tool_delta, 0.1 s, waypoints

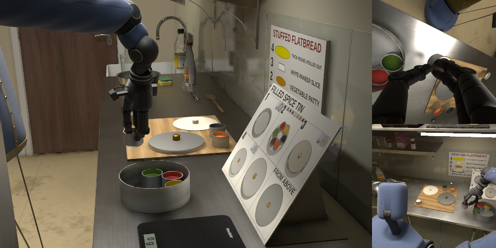R -151 420 1255, -15 93 34, -40 -38 84, 6, tips 0 -17 177, 15 11 178, -15 11 178. Base. Camera 560, 0 30 95, 100 1 0

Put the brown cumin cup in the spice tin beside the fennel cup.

R531382462501526437494t500512495i500491497m500492497 B500500500
